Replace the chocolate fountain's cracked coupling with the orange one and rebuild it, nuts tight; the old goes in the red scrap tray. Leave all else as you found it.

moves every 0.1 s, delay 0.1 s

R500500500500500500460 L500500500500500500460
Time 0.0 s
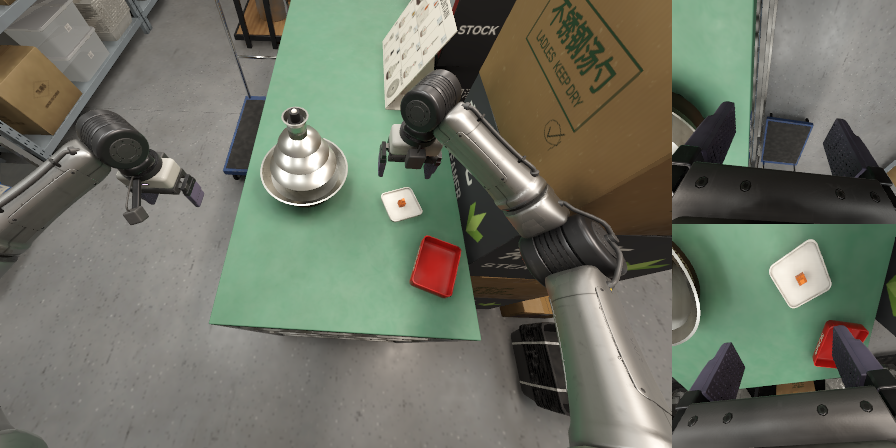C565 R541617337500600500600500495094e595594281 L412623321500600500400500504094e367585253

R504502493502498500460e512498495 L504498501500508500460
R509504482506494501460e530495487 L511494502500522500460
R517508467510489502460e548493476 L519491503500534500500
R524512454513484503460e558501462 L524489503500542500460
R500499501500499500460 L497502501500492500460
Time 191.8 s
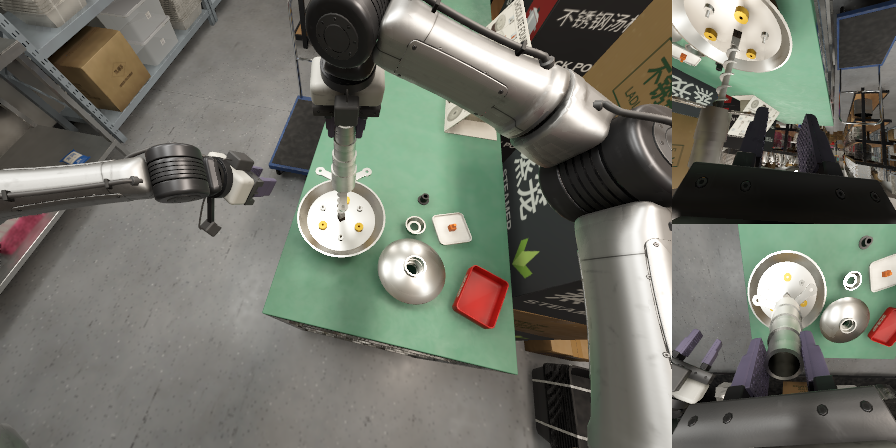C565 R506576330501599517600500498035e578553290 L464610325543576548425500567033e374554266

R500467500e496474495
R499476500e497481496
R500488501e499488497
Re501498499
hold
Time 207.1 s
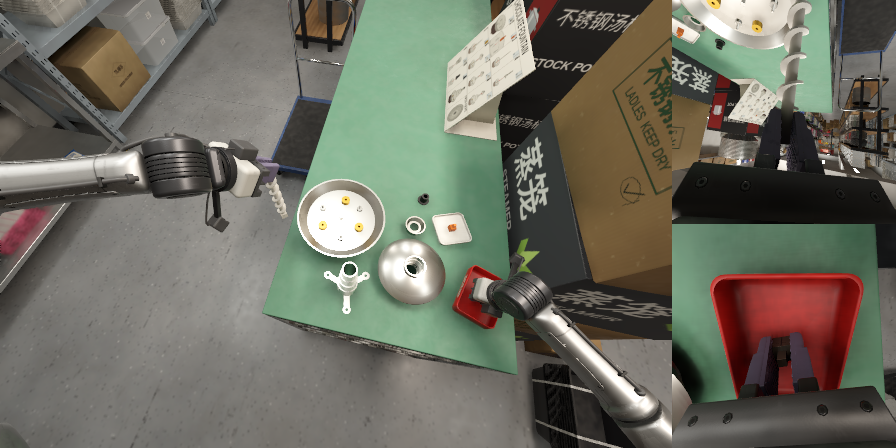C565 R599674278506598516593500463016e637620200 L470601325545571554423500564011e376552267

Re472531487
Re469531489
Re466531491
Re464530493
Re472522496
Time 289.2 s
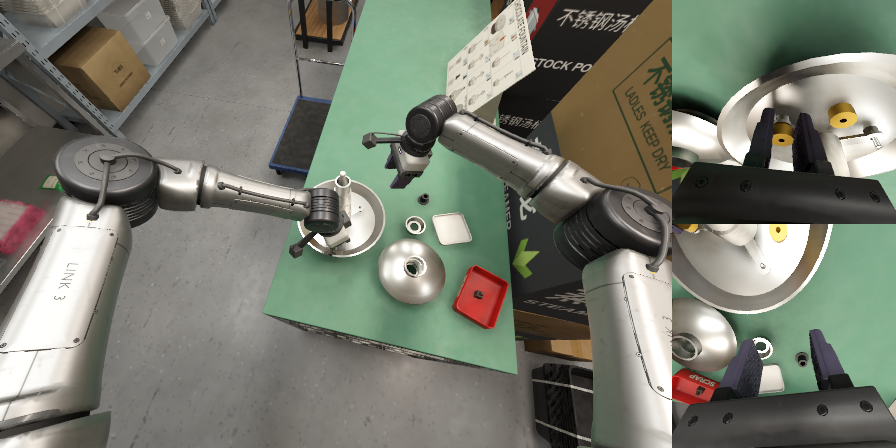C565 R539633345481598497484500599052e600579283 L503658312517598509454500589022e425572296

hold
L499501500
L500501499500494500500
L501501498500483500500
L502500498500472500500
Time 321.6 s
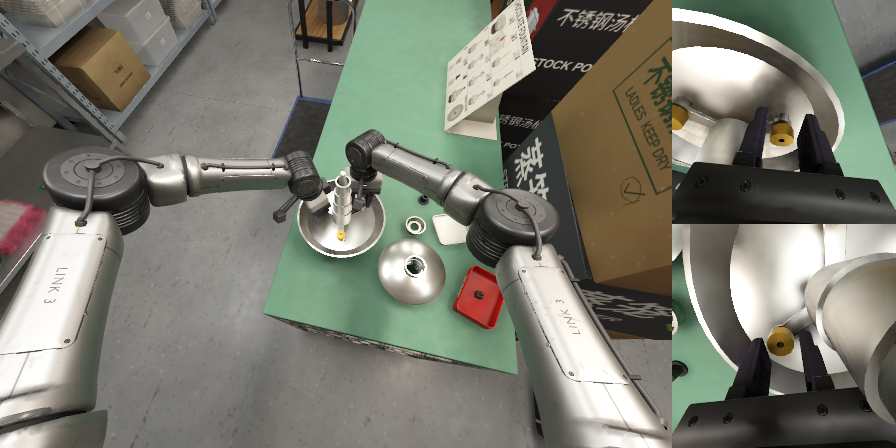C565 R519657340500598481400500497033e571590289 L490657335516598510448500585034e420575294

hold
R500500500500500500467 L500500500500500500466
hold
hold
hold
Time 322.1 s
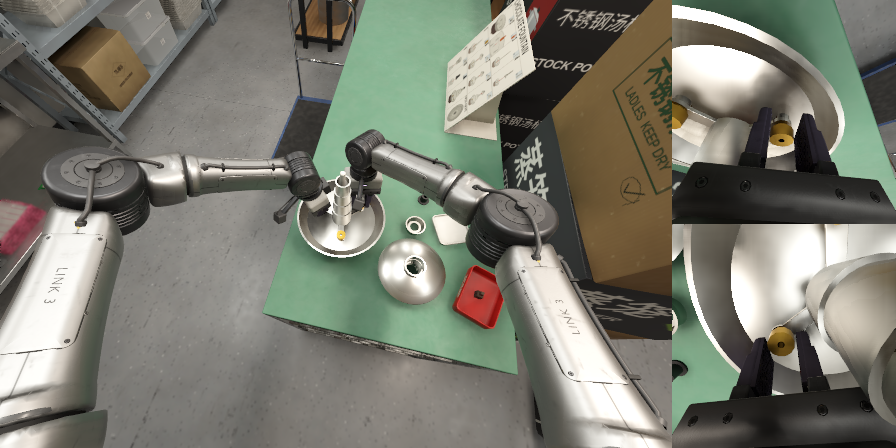C565 R519657340500598481400500497024e570590289 L490657335516598510447500585025e420575294

hold
hold
R500500500500506500500 L500500501500506500500
R501500500500516500500 L499500502500517500500
R503500499500529500500 L499500503500530500500
R504500498500541500500e519500497 L499500504500541500500e503506500
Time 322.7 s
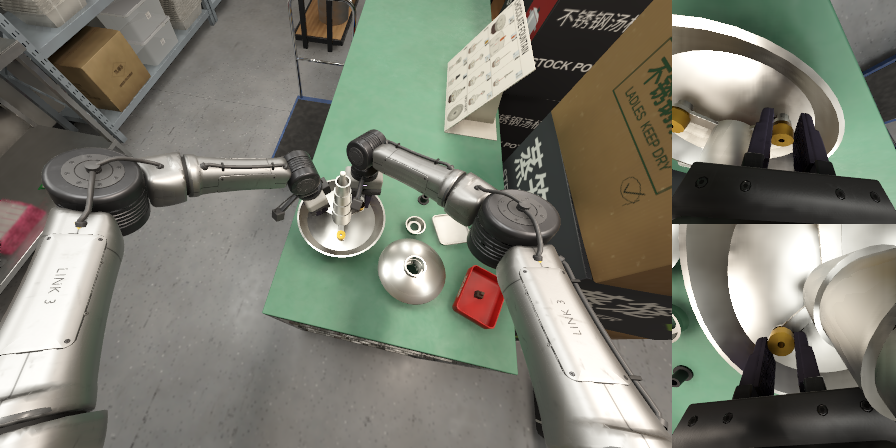C565 R520657340498598481400500508023e572590289 L490657336517598508457500590024e419576294

R504500498500549500500e522499496 L500500505500548500500e507507501
R504500497500552500500e524500495 L501500505500552500500e511508501
R503500496500554500500 L502500505500554499500e515509502
R502500495500555500500 L503500505500556499500e520508503
R501500495500556500500 L504500504500556500500e522507502
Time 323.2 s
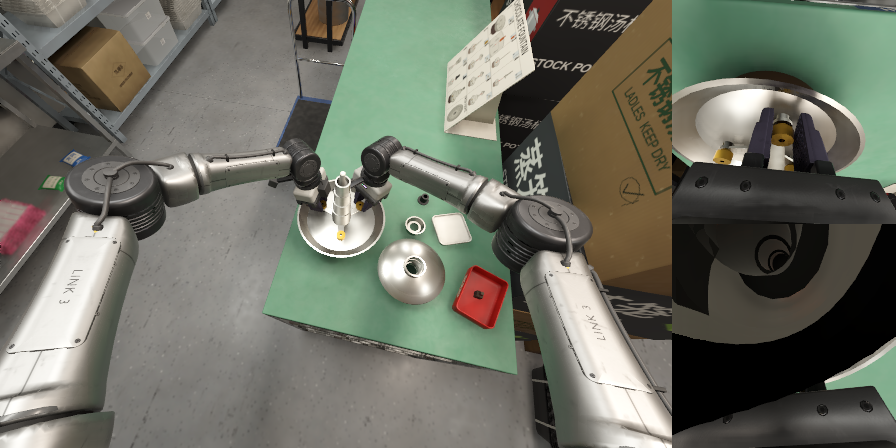C565 R522657338484598489442500581023e583591286 L490657338517598492541500591024e424580294

R500500495500555500500 L504500503501555500500e525506504
R499500495500554501500 L505500503500554500500e525504502
R498500495500549501500 L505500502500549500500e522502501
R498500496500542501500 L504500501500541499500e517501501
R498500498500525501500 L502500500500525500500
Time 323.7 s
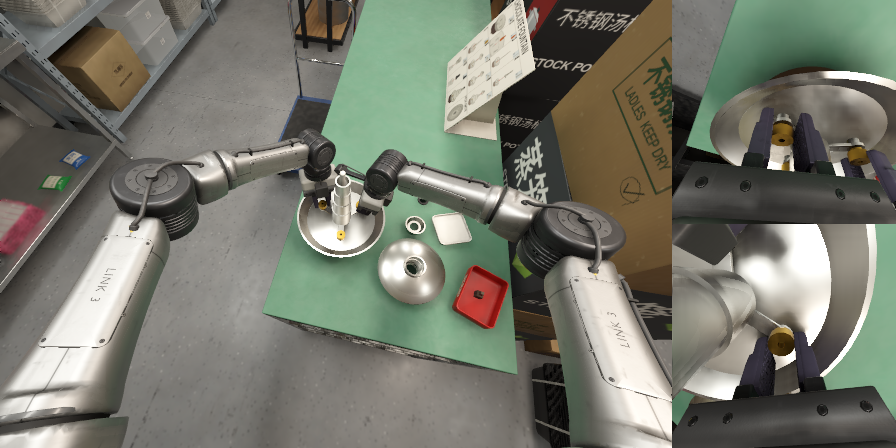C565 R522657336482598507535499594023e592590284 L492657340503598481599500516024e436583296

L501500500
R500500500499501500500
hold
hold
R500500500500500500510 L500500500500500500510
L500500500500500500509
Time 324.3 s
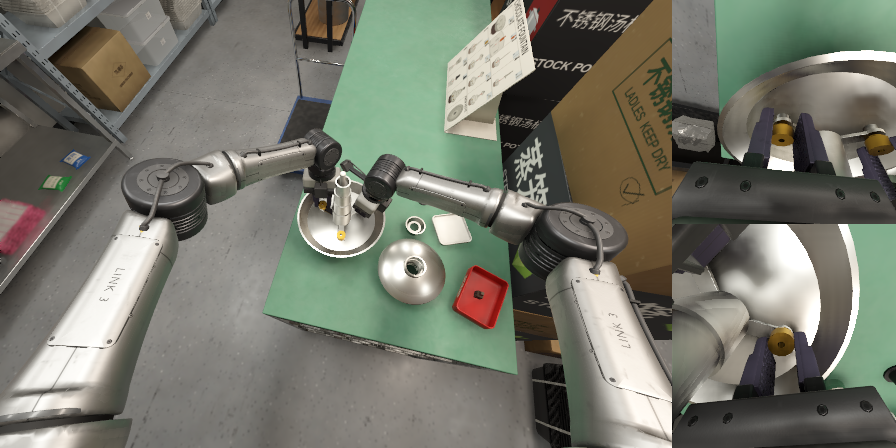C565 R522658335484598511555500583023e593590283 L493658340499598480600500494024e438583296

hold
hold
hold
hold
R500500500500498500500 L500500500500499500500
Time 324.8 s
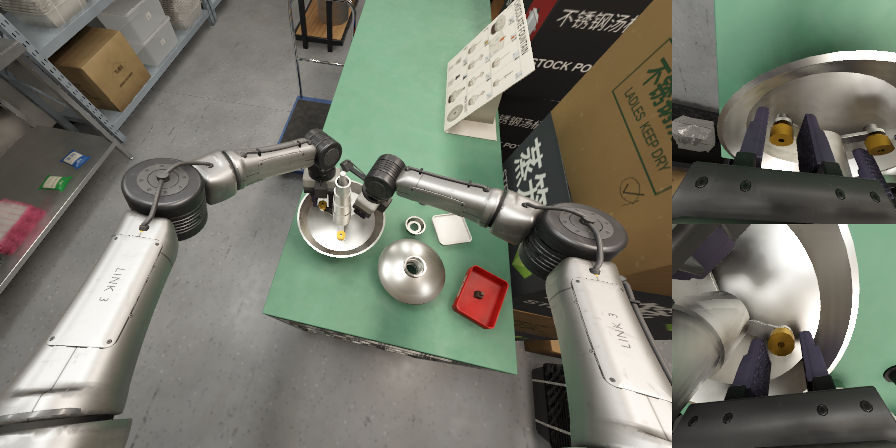C565 R522658335484598511555500583033e593590283 L493658340499598480600500494033e438583296

R500500501500489500500 L499500500501489500500
R501500502500478500500 L498500500501477500500
R501500504500464500500 L496500500500464500500
R501500505500452500500 L495500499500453499500e479497499
R499500505500446500500 L495500498500446500500e476494498
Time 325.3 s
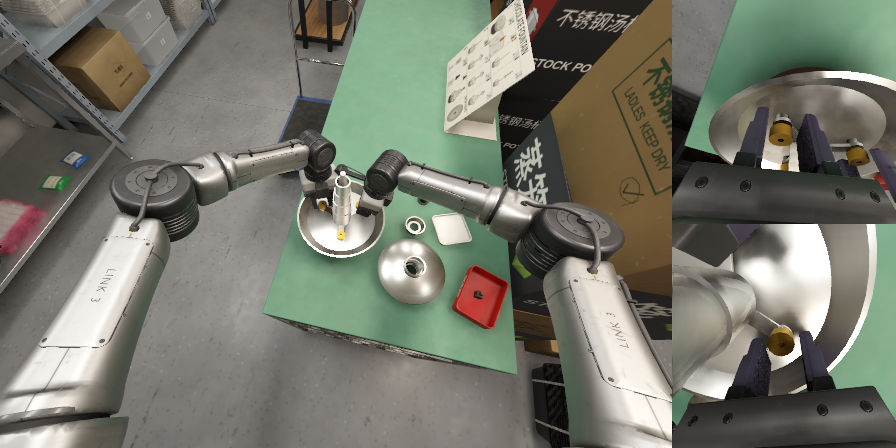C565 R522658336481598504518500598033e592591284 L492658340506598482594500534033e434583295

R498500505500444500500 L495500497500444500500e476494498
R498500505500444500500 L497500496500445500500e476494496
R498500504500445499500 L497500495500445500500e480492497
R497500503500447499500 L499499495499446500500e485490498
R496500503500448500500 L499500495499448499500e489489499
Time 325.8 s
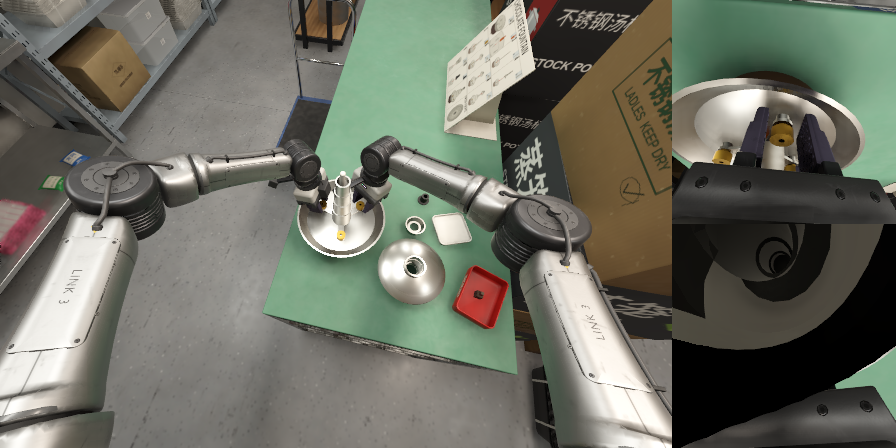C565 R521658339487598486426500568033e582590287 L490658337518598496522500598033e423580294

R496500503500450500500 L500500495500451499500
R496499502501454500500 L501500496500454500500
R497500500501466500500 L501500497500466500500
R499500500500484500500 L501500498500483500500
hold
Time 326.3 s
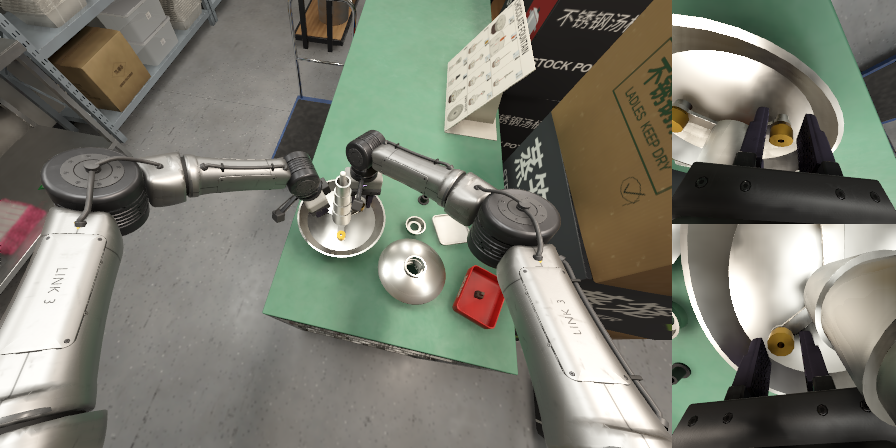C565 R519657339500598481400500498033e571590289 L490657335517598510449500586033e419575294

hold
hold
R500500500500500500467 L501500500499500500467
hold
R500500500
hold
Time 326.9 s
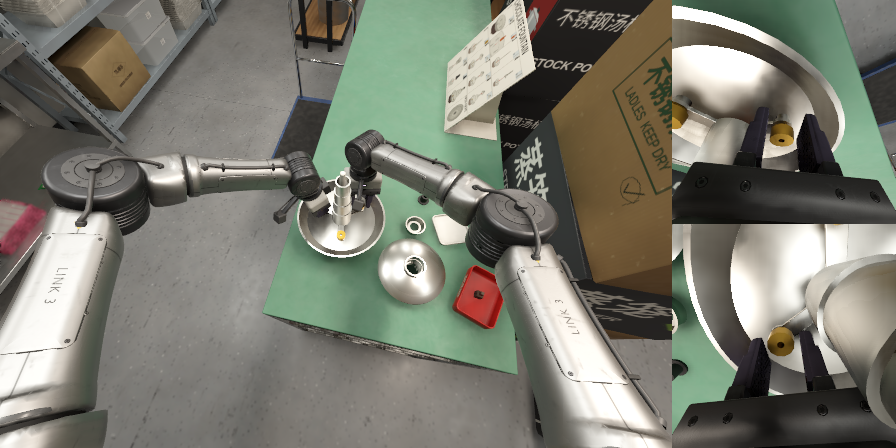C565 R519657339501598481400500497033e570590289 L490657335516598510447501585033e420575294

hold
hold
hold
hold
R501500500500506500500 L500500501500506500500
R502500500500516500500 L499500502500517500500
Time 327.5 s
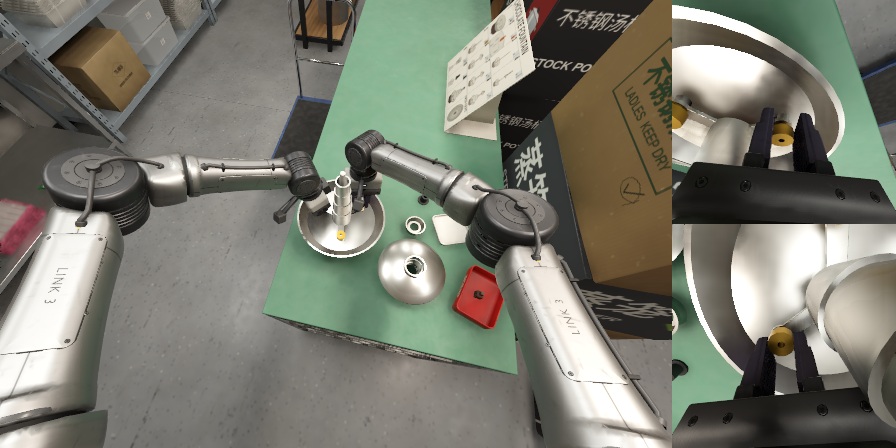C565 R519657339501598481400500497022e570590289 L490657335516598509447501585023e420575294

R503500499500529500500e512500498 L499500503500530500500e501502500
R504500498500541500500 L499500504500541500500
R504500498500549500500 L500500505501548500500
R504500497500553500500e526501494 L501500505501552499500
R503500496500554500500e526499494 L502500505501554499500
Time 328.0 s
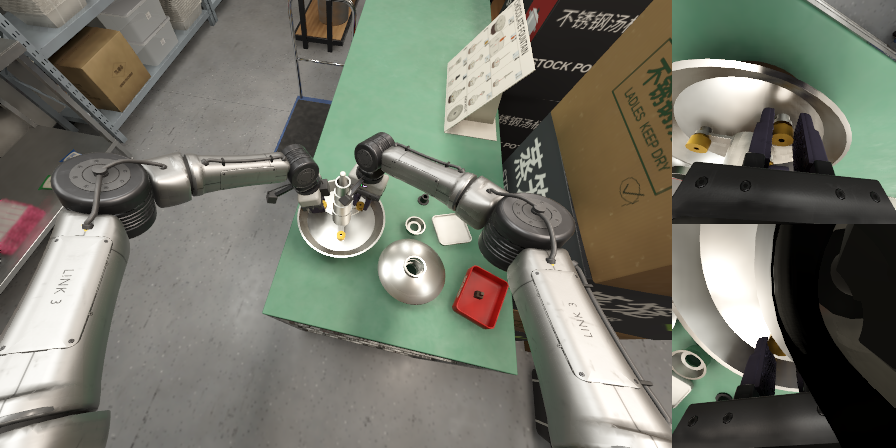C565 R521658339490598484415500553022e578591287 L490658337519598499504501600023e421579294

R502500495500555500500e525500493 L503500505500556500500
R501500495500556500500e522499493 L504500504501556500500
R500500495500555500500e518499494 L505500503500555499500
R499500495500553500500e514500495 L505500502500554499500
R499500496500549501500e511500496 L505500502500549500500
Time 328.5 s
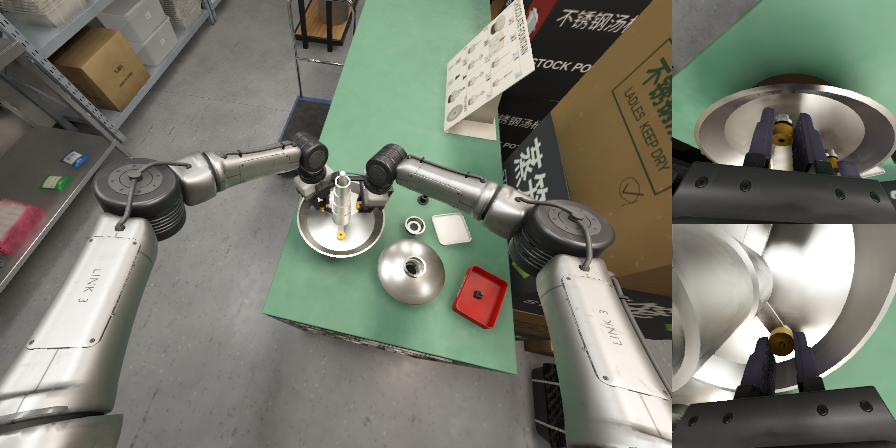C565 R522658337481598500499500600022e590590284 L491657339510598483586500551022e431582295

R498500496500542501500e506500498 L504500501500542500500
R499500498500526500500 L503500500500525500500
L501500500501509500500
hold
hold
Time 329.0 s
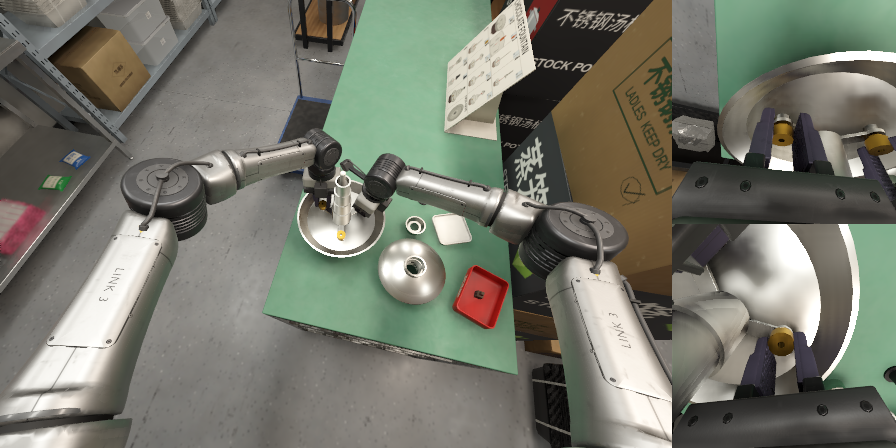C565 R522657335484598511555500583022e593590283 L493657340499598480600500494022e438583296

R500500500500500500511 L500500500500500500511
hold
hold
hold
hold
hold
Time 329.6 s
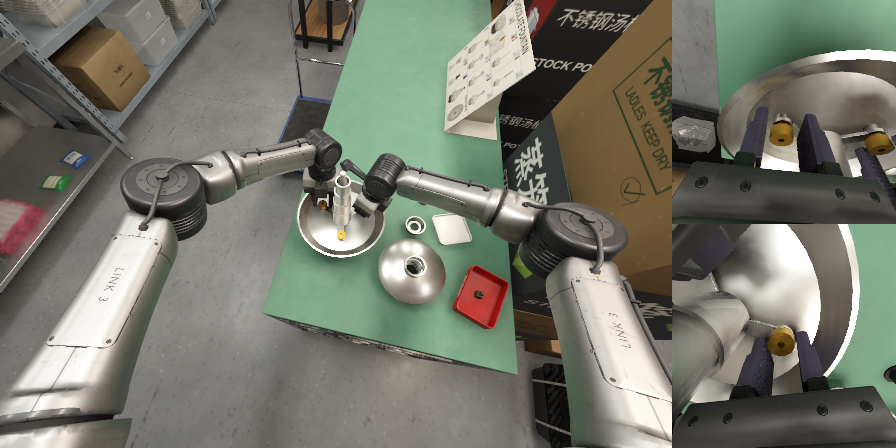C565 R522657335484598511555500583032e593590283 L493657340499598481600500494033e438583296

R500500500500498500500 L500500501500498500500
R500500501500489500500 L499500500500489500500
R501500502500477500500 L498500500500478500500
R501500503500464500500 L496500499500464500500e484497499
R500500505500453500500 L496500499500452500500e479495498
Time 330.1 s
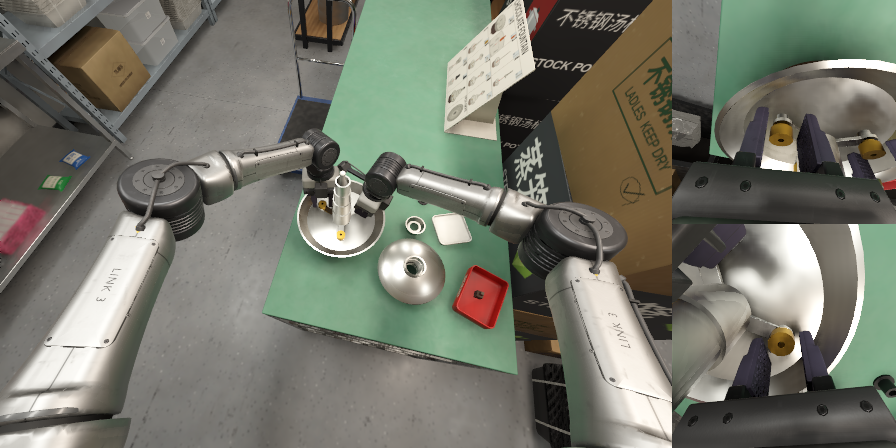C565 R522657335483598508541500591033e592590283 L492657340502598481599500510033e436583296

R499500506500446500500 L495500498500446500500e476495498
R499500505500444500500 L495500497500444500500e475495497
R498500504500444500500 L496500495500444500500e476493497
R498500504500445500500 L497500495500445500500e481491498
R497500504500446500500 L499500495500447500500e485490498
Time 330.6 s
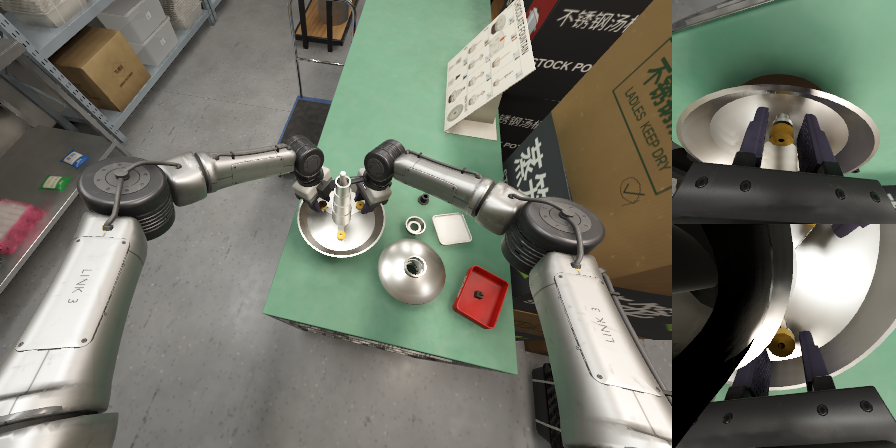C565 R522657338483598490450500586033e584590286 L490657338516598491549500587033e425580294

R496500503501447500500 L500500496500448500500e490490499
R496500502501450500500 L500500495500450500500e494490500
R496500501500455500500 L501499496499454499500e497491500
R497500501500467500500 L501500497499466499500
R499500501500484499500 L501500499500484500500
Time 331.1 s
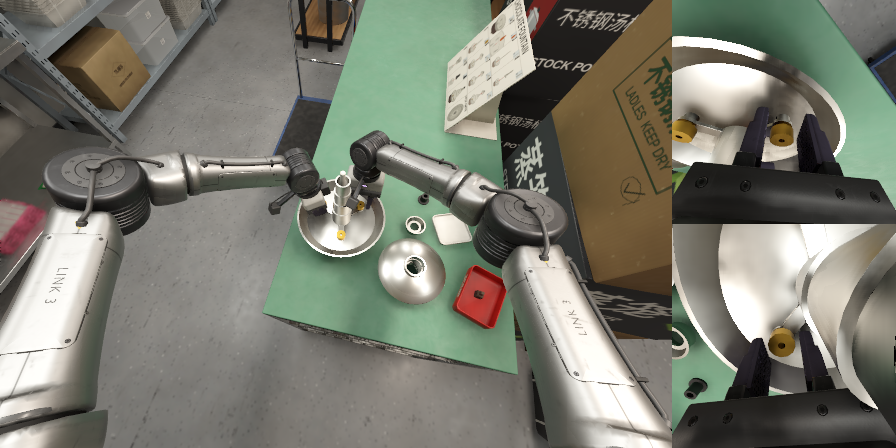C565 R520657339497598481401500512033e572589289 L490657336518598507461500592033e420575294

hold
R500500500 L500500500500500500500
hold
L500500500
R500500500500500501467 L500500499500500500467
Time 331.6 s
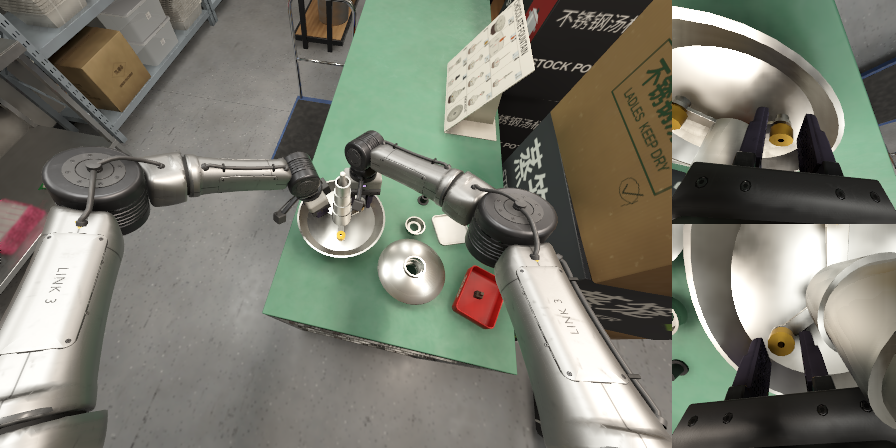C565 R519658340501598481400500498033e570589289 L490658336517598510448500585033e420575294

hold
R501500500500500500500 L500500500
hold
R500500500
hold
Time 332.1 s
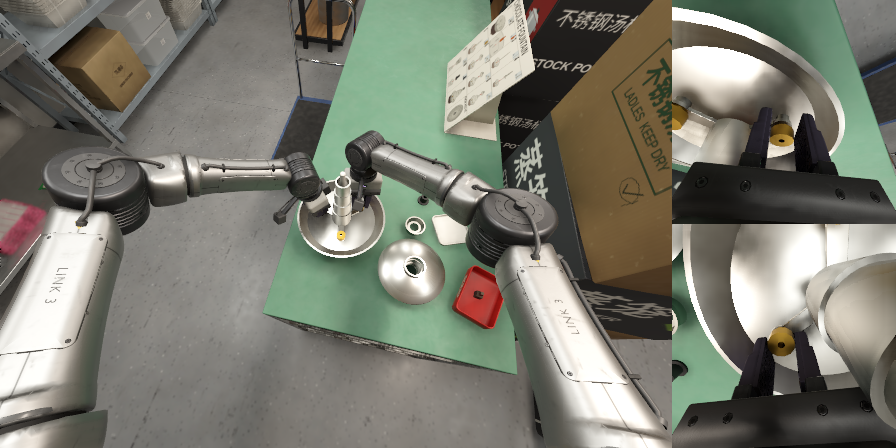C565 R519658339500598481400500497024e570589289 L490658335517598510448500585024e420575294

R500500500500502500500 L500500500500502500500
R501500500500511500500 L500500501500511500500
R502500499500522500500 L499500502500522500500
R503500499500535500500 L500500503500535500500
R504500498500545500500e522501496 L500500504500546500500e505507501
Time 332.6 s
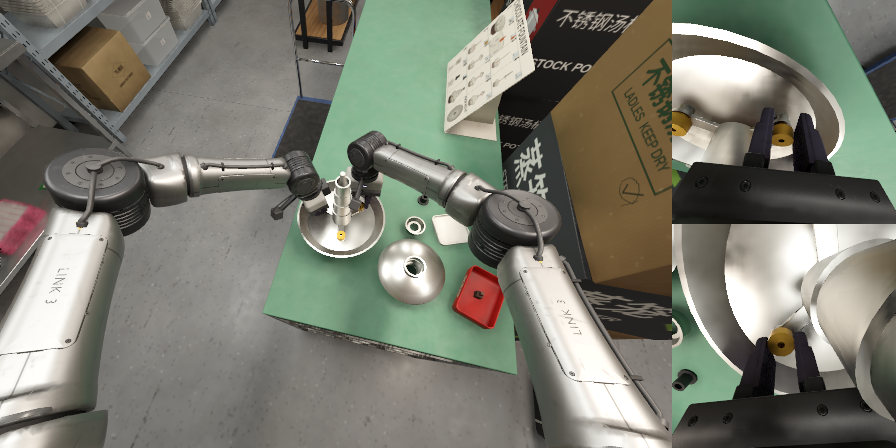C565 R520658339497598481401500514023e572590288 L490658336518598507462500593023e420576294

R504500497500551500500e525500496 L501500505500551500500e511507501
R503500496500553500500e526501494 L502500505500553500500e514509501
R503500495500555500500e525501493 L503500505500555500500e518509502
R502500495500556500500e524500493 L504500504501556500500e521508503
R501500495500556501500e520499494 L504500504501556500500e523506503
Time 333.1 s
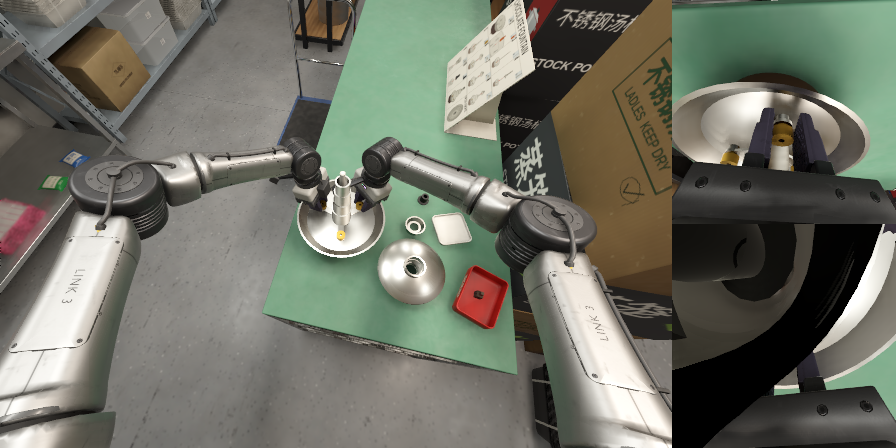C565 R522658338484598491451500587023e585590286 L490657338516598490551501586023e425580294

R500500495500555501500 L505500503500555499500e524505502
R499500495500551500500 L505500502500551500500e522503501
R498500496500546500500 L505500501500546500500e520502501
R498500497500534500500 L503500500500534500500e514501501
R499500499500516501500 L502500500500517500500
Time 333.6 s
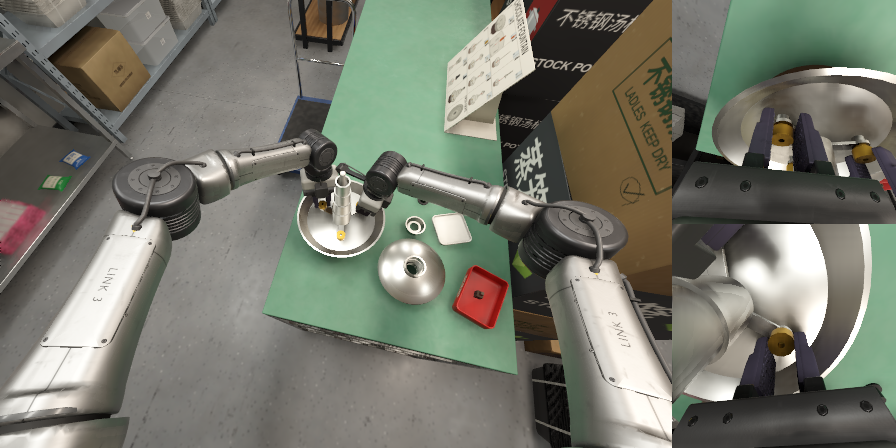C565 R522658335483598509542499591023e592590284 L492657340501598481600500509023e437583296

hold
R500500500499501500500
hold
R500500500500500500500
hold
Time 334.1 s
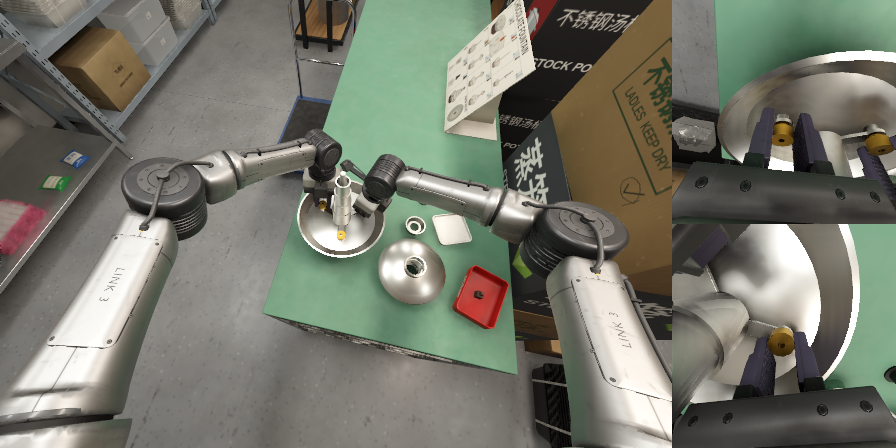C565 R522658335484598511555500583023e593590284 L493658340499598481600500494023e438583296

hold
R500500500500500500510 L500500500500500500510
hold
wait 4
R500500501500494500500 L499500500500494500500
R501500501500484500500 L498500500500484500500
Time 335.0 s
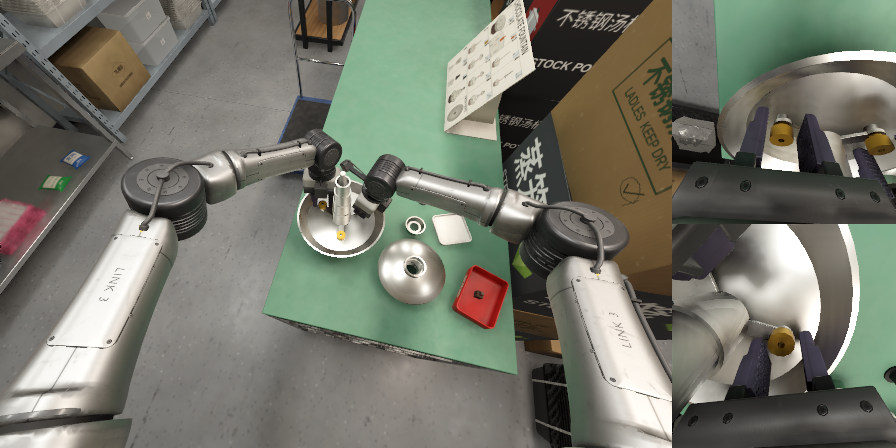C565 R522658335484598511555500583033e593590283 L493658340499598481600500494033e438583296

R501500502500470500500 L497500500500470500500
R501500504500457500500 L497500499500457500500e481497498
R500500505500449500500 L495500498500449500500
R499499506500445500500 L495499497500445500500e475494498
R498500505500444500500 L496500496500444500500e476492497
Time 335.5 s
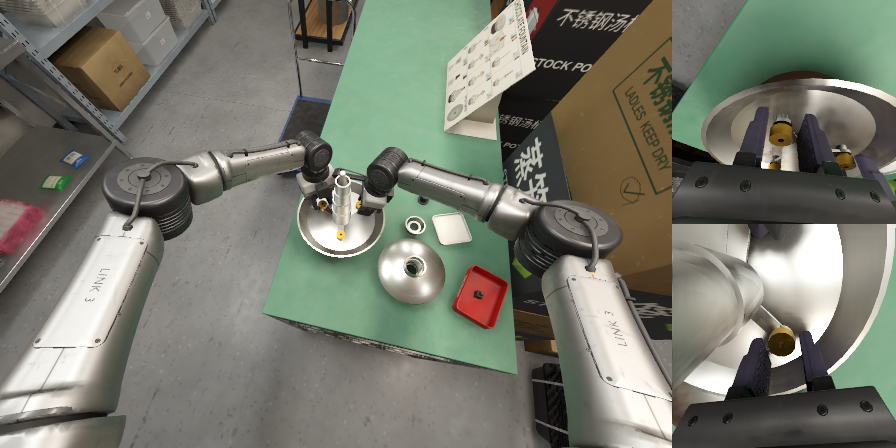C565 R522657337481598500498500600033e590590284 L491657339510598484586500551033e431582295

R497500505500444500500 L497500496500445500500e479491497
R497500504501445500500 L498500496500445500500e483491498
R497500503501447500500 L499500495500447500500e486490498
R496500502500449499500 L500500494500449500500e491489499
R496500502500452499500 L500500496500452500500e496489500
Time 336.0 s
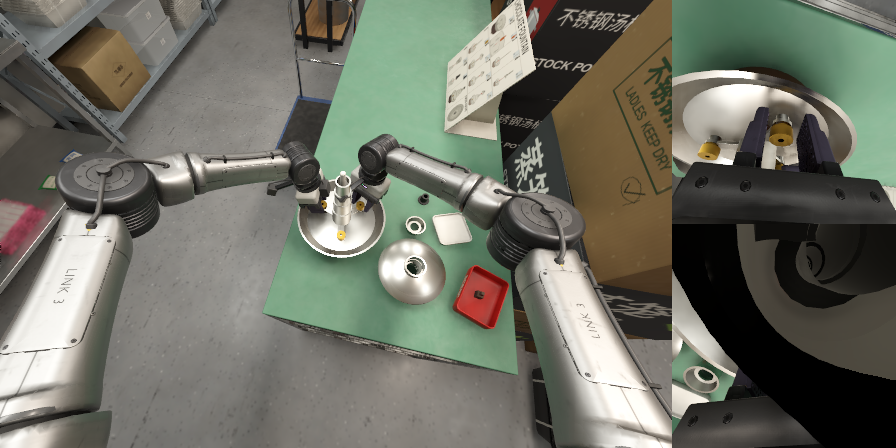C565 R521657339489598484415499553033e578590288 L490657337519598500503500600033e421578294

R496500501500459500500 L501500497500459500500e500492501
R499500501500475500500 L502500497499475499500
R500500500
L500499500500498500500
hold
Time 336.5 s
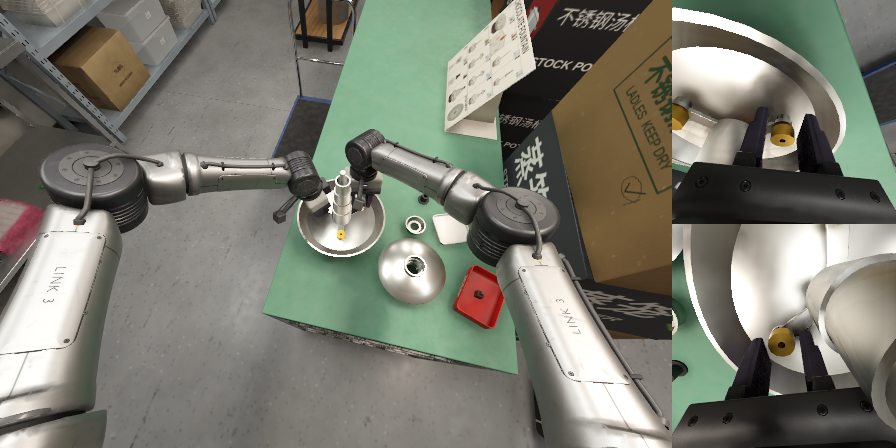C565 R519657339500598481400500497033e570589289 L490657335517598510448501585033e420574294

L500500500
R500500500500500500467 L500501500500500500467
hold
hold
hold
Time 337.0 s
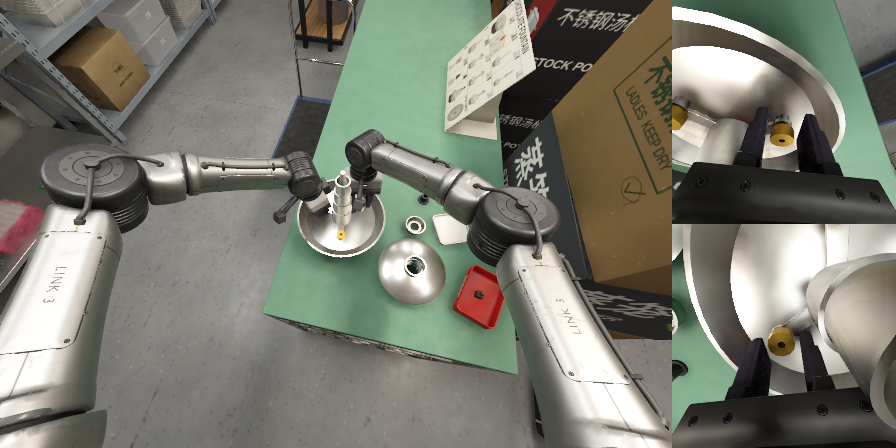C565 R519657339500598481400500497030e571589289 L490657335516598510448500585033e420574294

hold
hold
R500500500500502500500 L500500500500502500500
R501500500500511500500 L499500501500511500500
R502500499500522500500 L499500502500523500500
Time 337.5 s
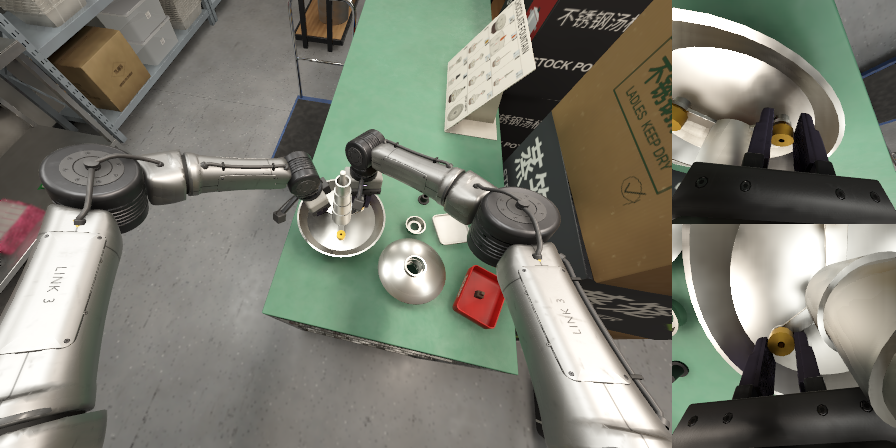C565 R520657339500598481400500500024e571589289 L490657336517598510450500587024e420574294

R503501499500535500500e515500497 L499500503500536500500e502505500
R504501498500545500500 L499500504500545500500
R504501497500551500500 L500500505500550500500
R504501496500553500500 L501500505500553500500e514510502
R503501495500554500500 L502500505500555500500e519507503
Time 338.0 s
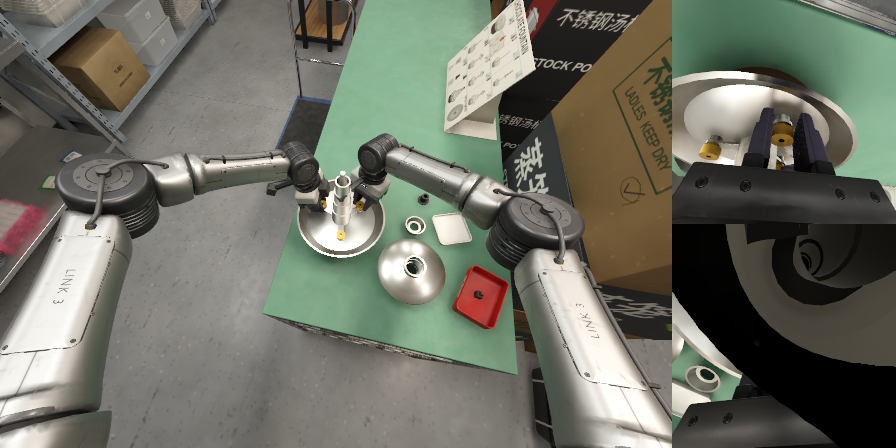C565 R521657339487598486427500569024e579590287 L490657337519598495523500597024e421578294

R502501495500555500500e524498494 L503500504500556500500e523507502
R501501495500556500500e520497494 L504500504500556500500e524507503
R500501495500555500500 L505500503500555500500e524505501
R499501495500551500500 L505500502501551500500e523503502
R498501496500546500500 L504500501501546500500e518501501
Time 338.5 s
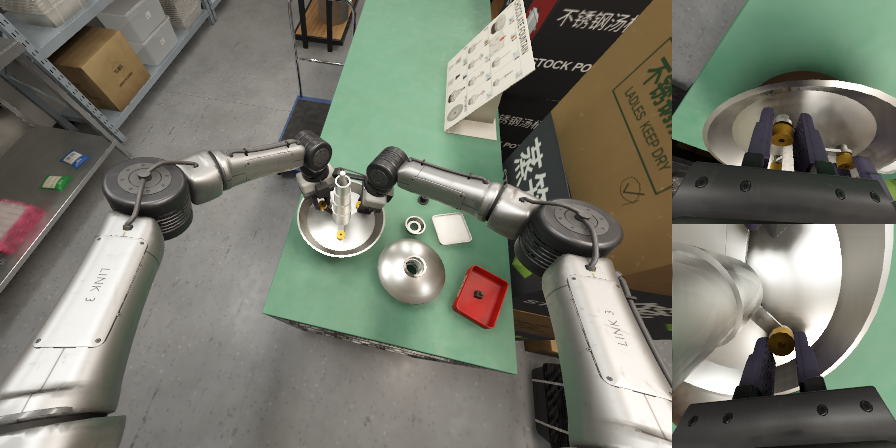C565 R522658336481598504518500598024e590589284 L492658339506598481594500533024e433582295

R498501497500534501500 L503500501500534500500e513500500
R499500499500517500500 L502500500500517500500
hold
R500500500500500500500
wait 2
R500500500500500500510 L500500500500500500510
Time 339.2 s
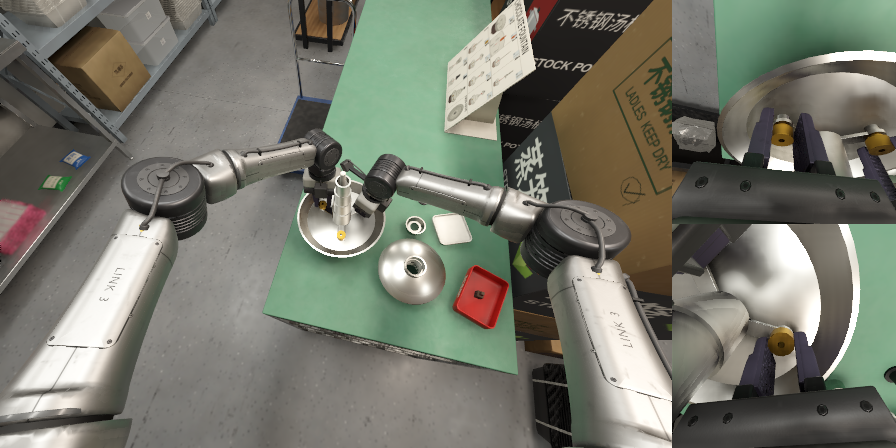C565 R522657335484598511555500583024e593589284 L493658340498598480600500493024e439582296

R500500500500500500509
hold
hold
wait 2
R500500501500494500500 L499500500500494500500
R500500501500484500500 L498500500500483500500
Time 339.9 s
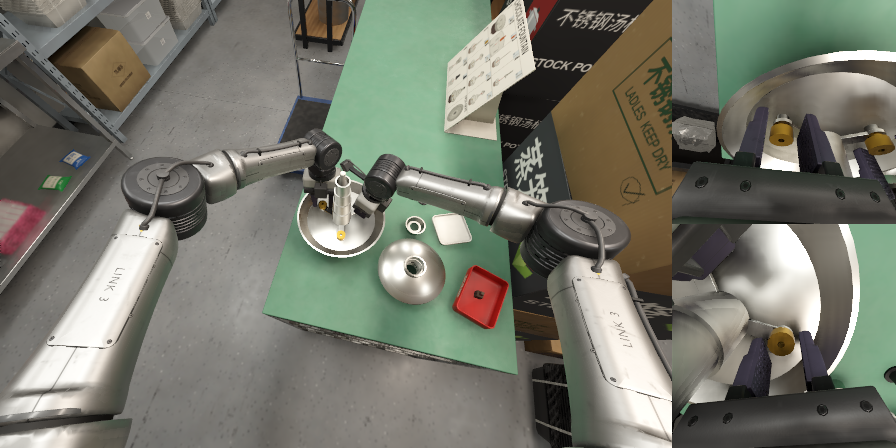C565 R522658335484598511555500583033e593589284 L493658340499598480600500494034e439582296

R501500503500470500500 L497500500500470500500
R501500504500457500500 L496500499500457500500e482497499
R500500505500449500500 L495500498500449500500e478495499
R499500505500445500500 L495499498500445500500e474494497
R499500505500444500500 L496500496500444500500e477494498
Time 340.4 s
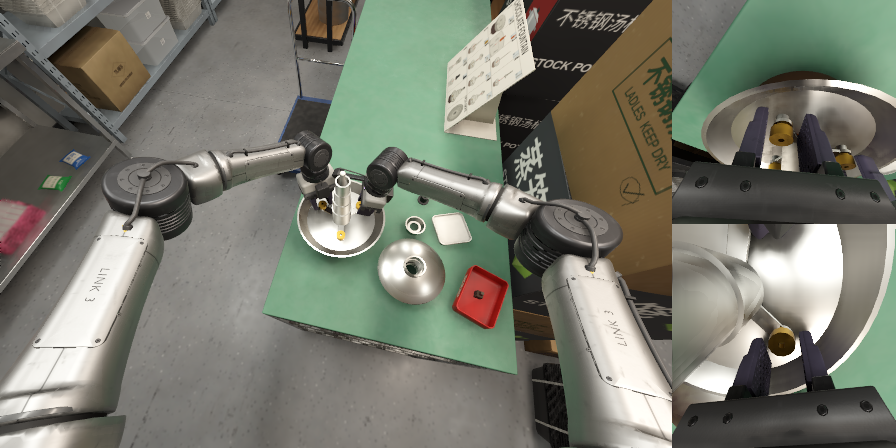C565 R522658337481598500498500600033e590590285 L491658339510598483586500551034e431582295

R498500505501444500500 L497500495500445500500e478492497
R497500504501445500500 L498500495500446500500e483490498
R496500503500447500500 L499500496500447500500e488490499
R496500503500449500500 L500500495500448500500e493489500
R496500502501453499500 L501500496500452500500e496490500
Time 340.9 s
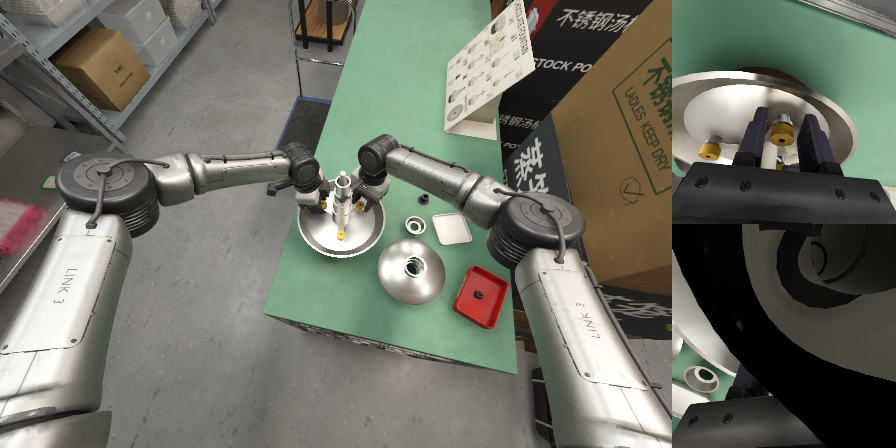C565 R521658339490598484415500552033e578589288 L490658337519598500503500600034e421577294

R496500501501459499500 L501500496499459500500e501491501
R498500500500475500500 L501500498499475500500e502495501
R500500500500490500500 L501499499500490500500
hold
hold
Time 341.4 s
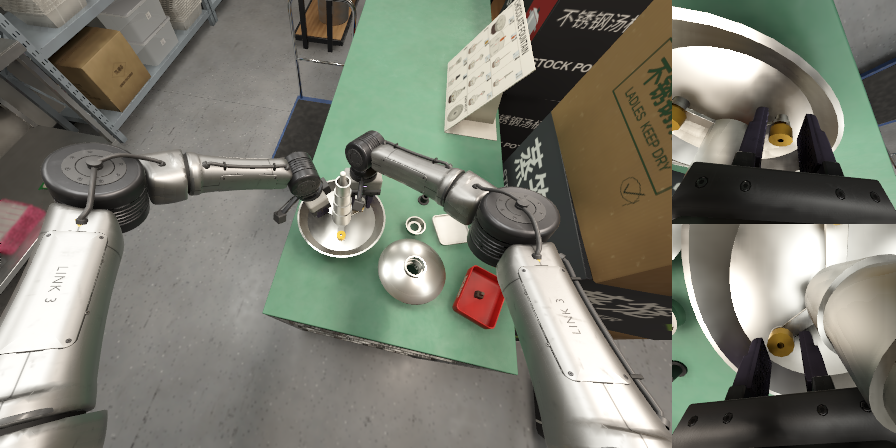C565 R519658339500598481400500497033e571589289 L490658335516598510448500585034e421574294

R500500500500500500467 L499500501500500500466
hold
R500500500
L500501499
hold
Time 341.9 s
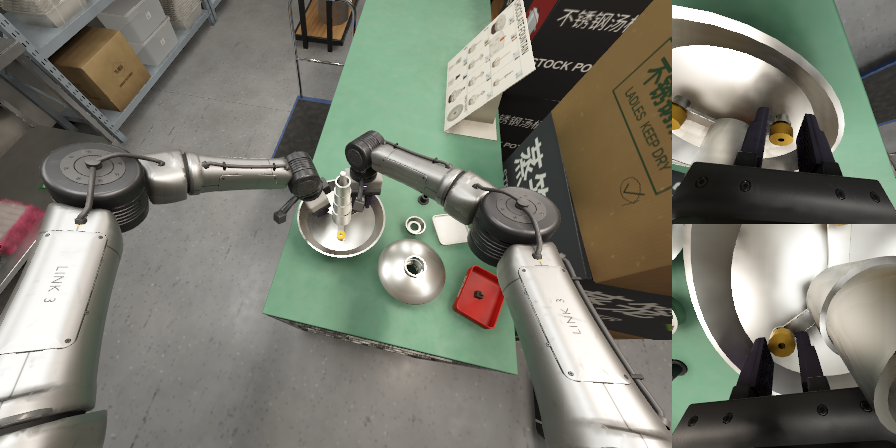C565 R519658339501598481400500497025e571589289 L490657336516598510447500585028e421574294

hold
R500500500500502500500 L500500500500502500500
R501500500500512500500 L499501501500511500500
R502500500500523500500 L499501502500523500500
R503500499500536500500 L499501503500536500500
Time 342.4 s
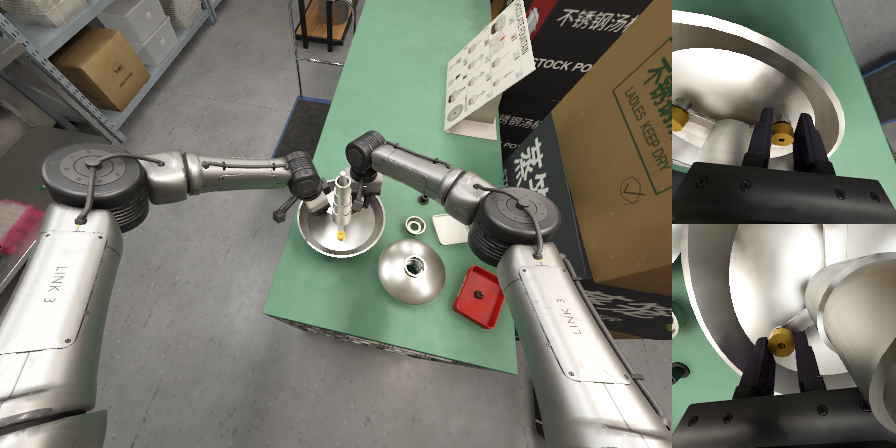C565 R520658339499598481400500504024e571589289 L490657336517598509453500588024e420574294

R504500499500545500500e520501496 L499501504500546500500
R504500498500551500500e524500495 L500501505500551500500
R504500497500553500500e525501494 L501501505500553500500
R503500496500555501500e526500493 L502501505500555500500
R502500495500556501500e525498493 L503501504500556500500
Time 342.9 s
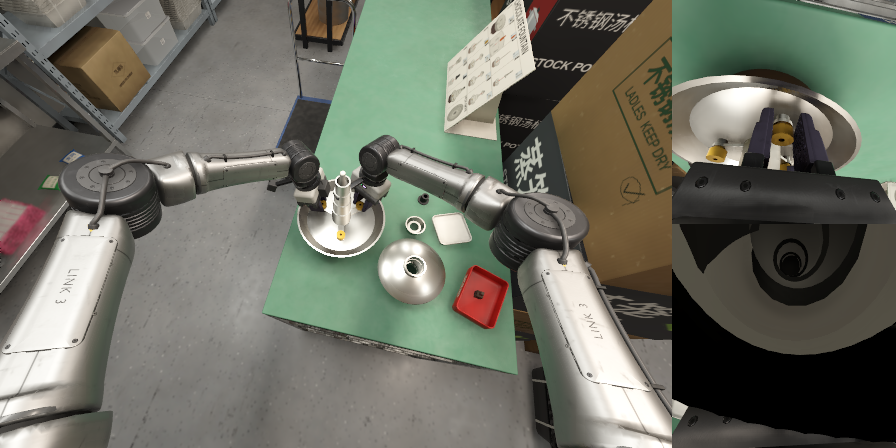C565 R521658338486598488434500575024e582590287 L490657338518598494532500595024e423579294

R501500495500556500500 L504501504500556500500
R500500495500554500500 L504501503501555500500e525504503
R500500495500551501500 L504501502501551500500e524501503
R499500496500546501500 L504501501500546500500
R499500497500534500500 L503501501500534500500
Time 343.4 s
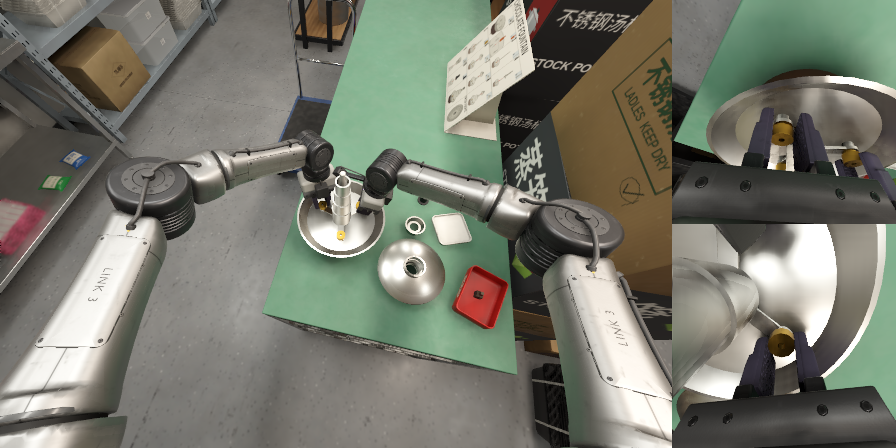C565 R522658336482598505527500596024e591589284 L492658340505598481597500525024e435582296

R500500498500516500500 L501501500500517500500
R500500499
hold
R500500500500500500500
R500500500500500500510 L500501500501499500510
hold
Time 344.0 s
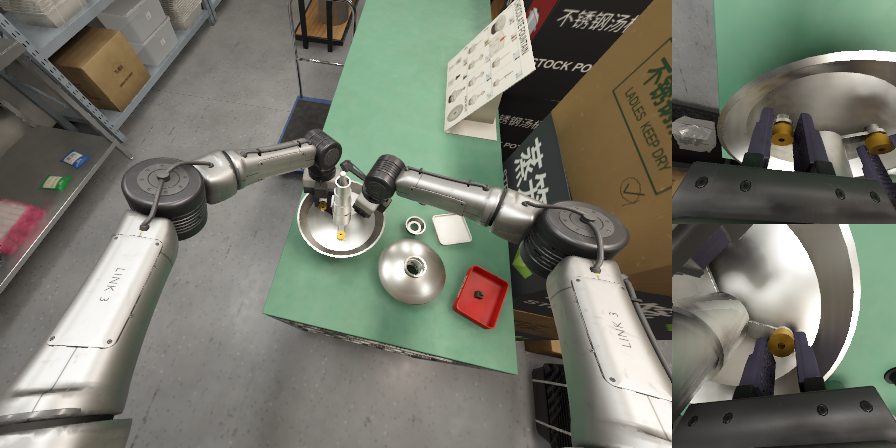C565 R522658335484598511555500584024e592590284 L493658340499598480600500493024e439583296

hold
L500501500500500500500
hold
hold
R500499500500494500500 L499499501500494500500
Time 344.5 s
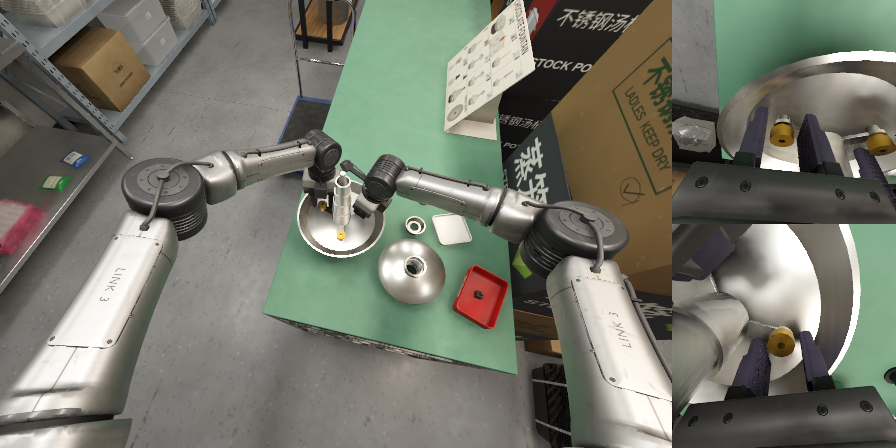C565 R522658335484598511555500584034e592590284 L493658340499598480600500493034e438583296

R501500501500484500500 L498499501500483500500
R501500503500471500500 L497500500500470500500e487497499
R501500504500457500500 L496500499501457500500
R500500505500448500500 L495499498501449500500
R499500505500445499500e483498506 L496500497500445500500e476495497
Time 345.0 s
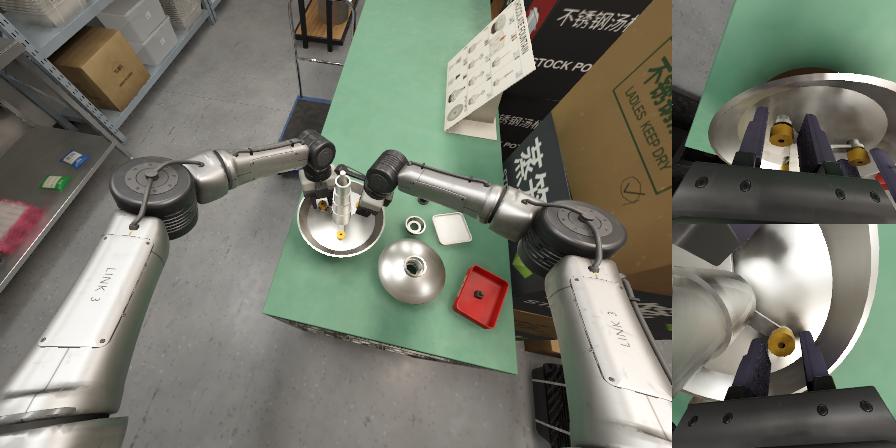C565 R522657336481598504518500598034e591590284 L492657340506598482594500534034e433582296

R498500505500444499500e479497507 L496501496499444500500e479492497
R498499505500444500500e477498507 L497500496500445500500e480490498
R497500504500446500500e476500506 L498499496500446500500e482490498
R496500503500447500500e475499506 L499500495500447500500e488489498
R496500502500448500500e476498505 L500500495499448500500e492489499
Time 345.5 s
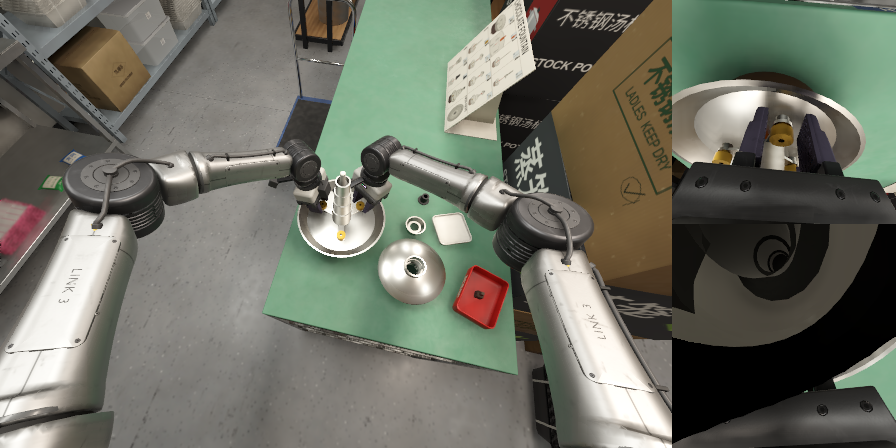C565 R521657339487598486427500568034e580589287 L490657338518598496523500597034e422578294

R496501502500452500500e478499504 L501500496500452499500e497490499
R497501501501459500500e483498503 L501500496500459500500e498491502
R498500500501476500500 L500500497500475500500
R500499500500491500500
hold
